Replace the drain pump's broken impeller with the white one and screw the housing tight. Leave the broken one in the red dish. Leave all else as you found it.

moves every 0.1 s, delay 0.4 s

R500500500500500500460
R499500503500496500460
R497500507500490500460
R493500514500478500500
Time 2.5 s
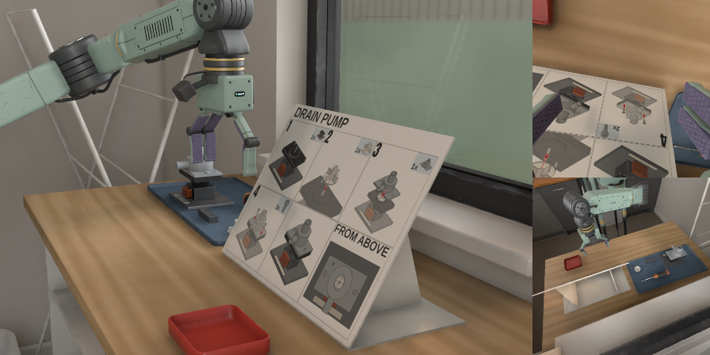C513 R483560511500600500440500580120e414523565

R490500521500466500500
R487500528500457500500
R486500531500453500460
R485500531500451500460e477494522
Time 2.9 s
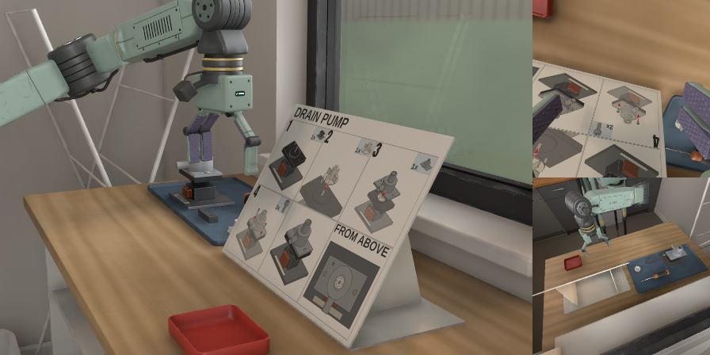C513 R482560513500600500432500573120e413523566

R485500531499450500460e479500522
R487500532499450500467e479498519
R489501532500451501500e483503518
R492502532500450501500e484504516
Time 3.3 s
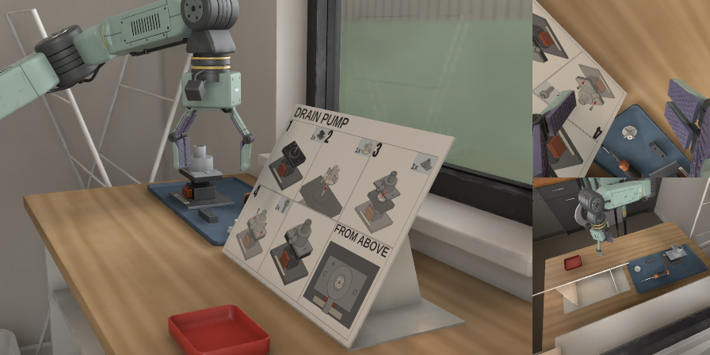C513 R476560525501600500402500519093e405519574

R494504532500451500500
R496505534500450500500e484500512
R499504533500451500500e490506511
R502506534500450501500
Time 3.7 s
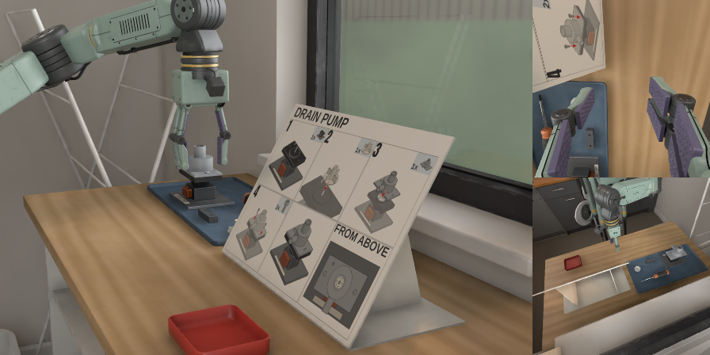C513 R471560538500600500414500449056e396519582

R502507534500450501500
R502507533500451500500e490500507
R503508533501450499500e493508509
R504511531500450500500
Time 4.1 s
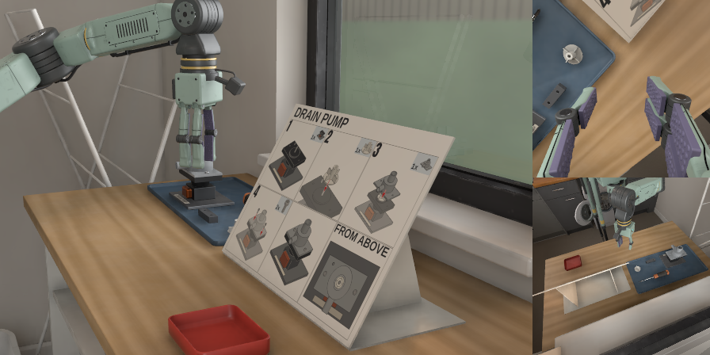C513 R469562552500600500470500404055e389520588

R506513529500451500500
R507515526501451500500
R509518524501450500500e501503501
R510522522500451500500e505515505
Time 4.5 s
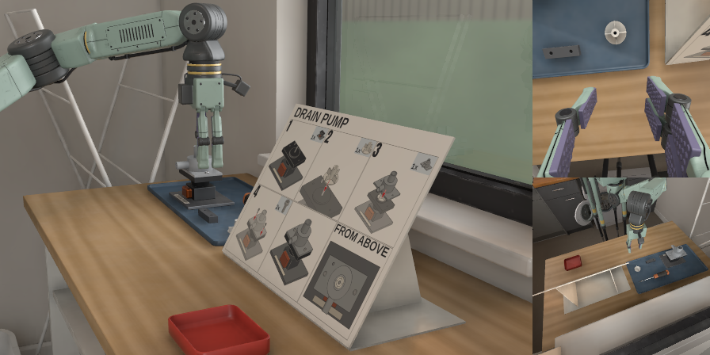C513 R470566566500600500542500409055e385521591

R512525520500450499500e507517504
R512526519500451500500e507512501
R511523518501454500500e507507499
R509519515501462499500
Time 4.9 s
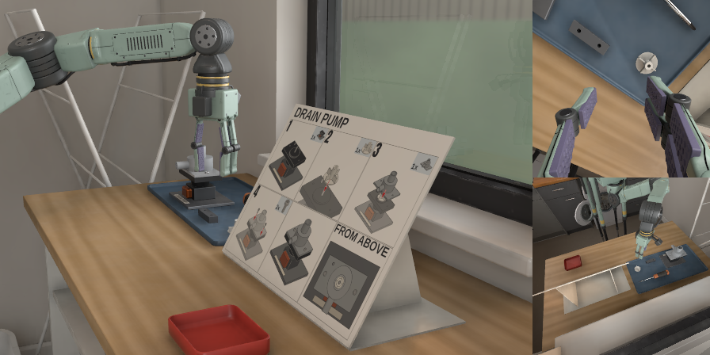C513 R473572577500600500591500459055e385522591

R506514510500474499500
R504506505500487499500
R501502501500495500500
hold
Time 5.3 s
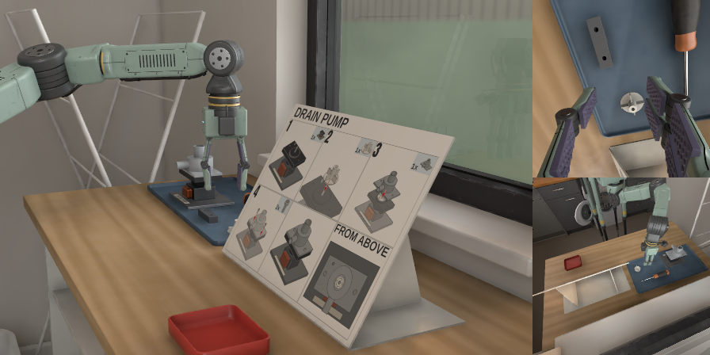C513 R478583585499600500596501526055e388528592

R500500500
hold
B505502500
B517507500
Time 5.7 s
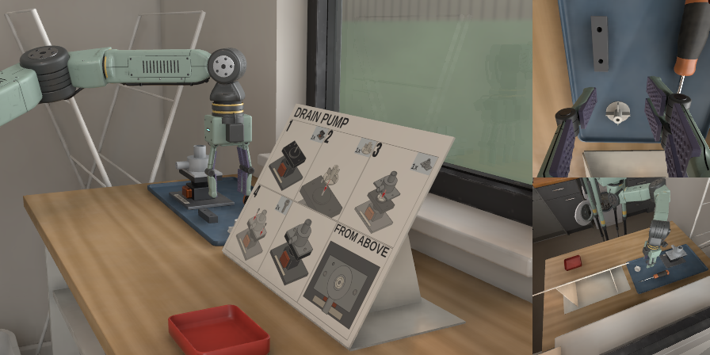C513 R479586587500600500590500543055e389529592

B532512500
B543517500
B547519500
B543517500
B533512500
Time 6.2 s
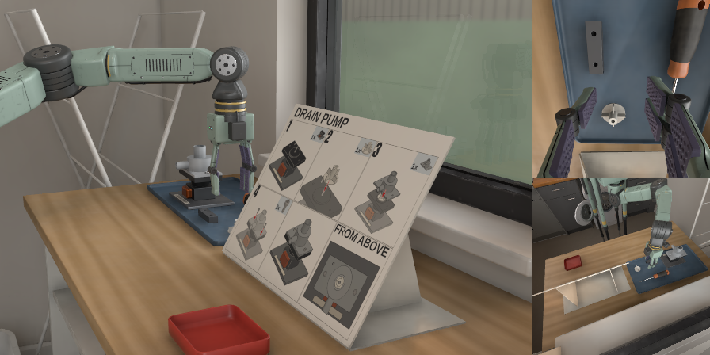C513 R481585590500600500590500543055e391529595

B518507500
hold
hold
hold
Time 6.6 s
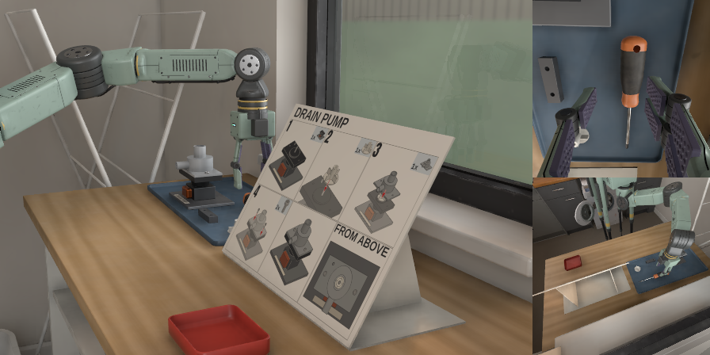C513 R492586608500600500590500543055e401529611

hold
hold
hold
hold
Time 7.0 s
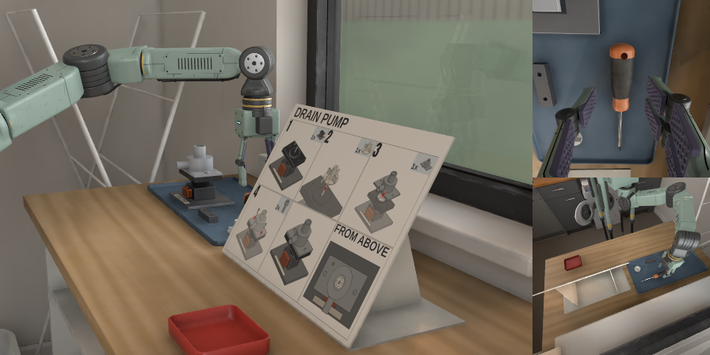C513 R493585610500600500590500543055e404529616

hold
R500504500
R499509500
R499518501500501500500
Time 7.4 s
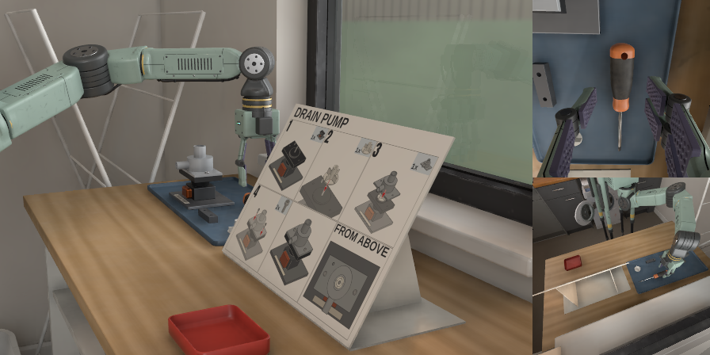C513 R493585610500600500590500543055e403529615

R499524501
R499525501500501500500
R499522501
R500515500
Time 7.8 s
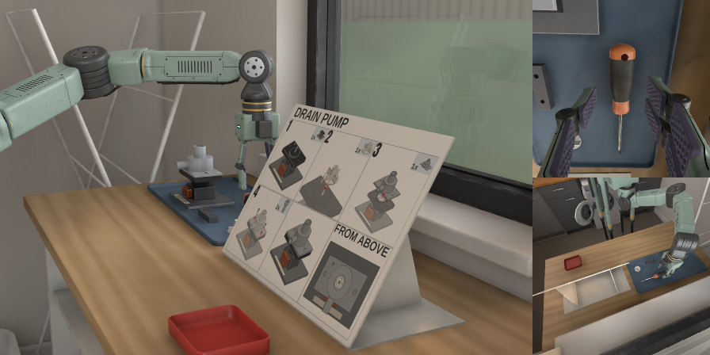C513 R493588610500600500590500543055e403530616

R500509500500500500460
R500504500500500500460
R500502501500500500460
R500500501500500500460
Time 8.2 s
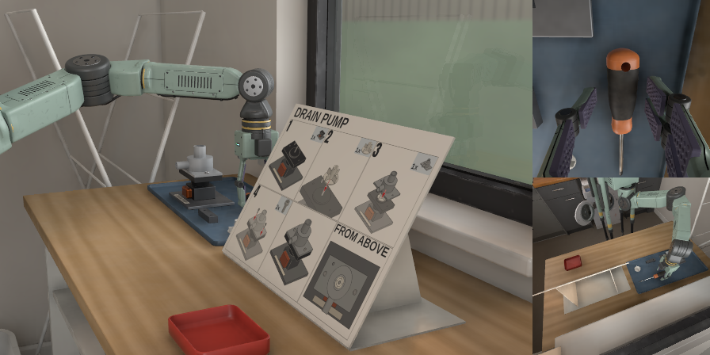C513 R493598610500600500591500542055e403534618

R500500500500500500461
hold
hold
hold
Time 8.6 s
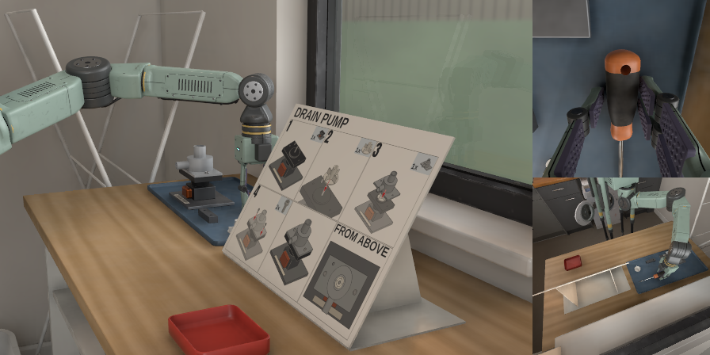C513 R493600610500600500591500542039e403535618

R500499500501501500500
R500493503503503501500
R499486506505505502500
R500481509506509502500
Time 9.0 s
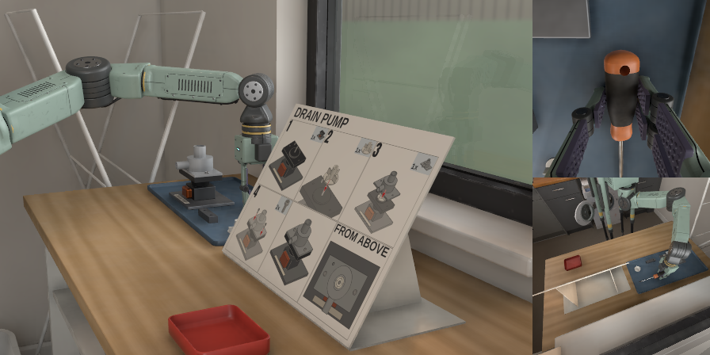C513 R493600611500600500591500542032e403535618

R502479511508513503500
R504478512510516503500
R505477511511519502500
R506477507512523501500
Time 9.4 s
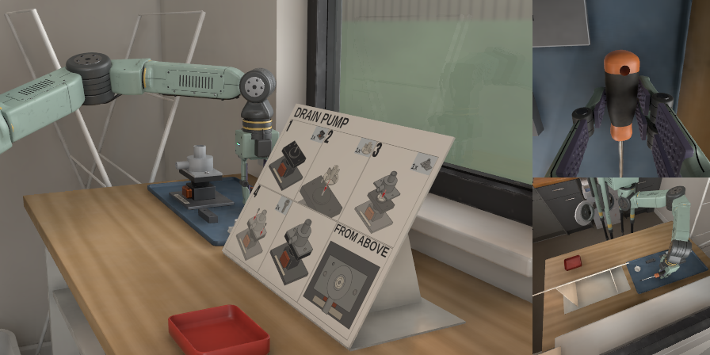C513 R493596612498600505593500537032e404533617

R506478503513525500500e498494499
R506481497513527499500e494499504
R506482492513529498500e491502507
R504484484513530497500e487506511
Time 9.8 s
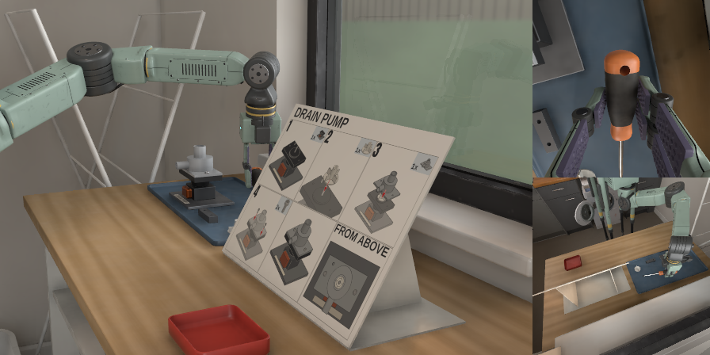C513 R495587617498598520599500511032e406527613

R501487479512529495500e485508513
R498490474511530494500e478503514
R495493470510530494500e477507515
R491496468508528493500e477515517
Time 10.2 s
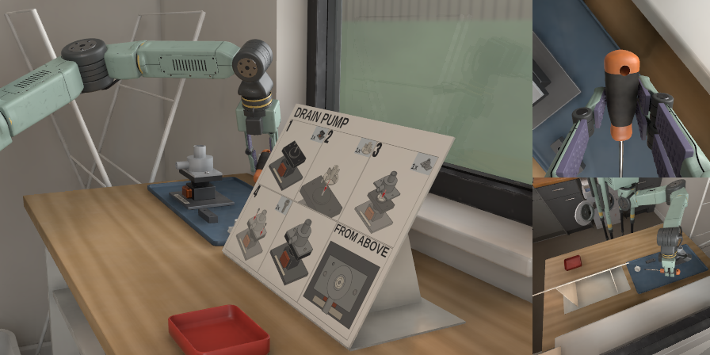C513 R497578615511592537596500471032e403526614

R489499468506526493500e477515516
R488500470505524493500
R488501472504521494500
R489504476503517495500
